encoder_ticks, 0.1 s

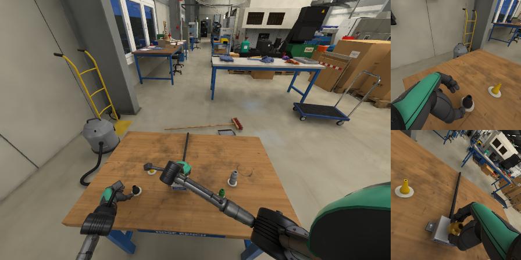R joints 22 10 -44 90 -14 -87 74, 482 -74 822, 0 1 -100, 85 -52 -1, 23, tips 15 26 124, 25 63 126, 6 65 125, -10 41 58, -21 40 53. L joints -9 12 -14 107 -16 -47 86, 479 167 828, 45 -43 -78, -70 -72 0, 43, tips 15 -18 124, 24 -76 125, 7 -76 125, -10 -40 66, -22 -39 60. Torso joints 345. Camera 100 -27 1416, 75 -25 -61, -30 -95 1
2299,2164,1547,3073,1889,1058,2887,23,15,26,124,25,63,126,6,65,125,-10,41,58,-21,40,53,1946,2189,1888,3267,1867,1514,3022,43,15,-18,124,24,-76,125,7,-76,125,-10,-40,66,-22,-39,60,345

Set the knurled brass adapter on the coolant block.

2348,2053,1569,2937,1812,903,3120,8,16,37,122,23,55,124,6,59,124,-10,41,57,-21,41,51,1946,2189,1888,3268,1868,1515,3021,43,15,-18,124,24,-75,125,6,-75,125,-10,-41,66,-21,-39,60,346
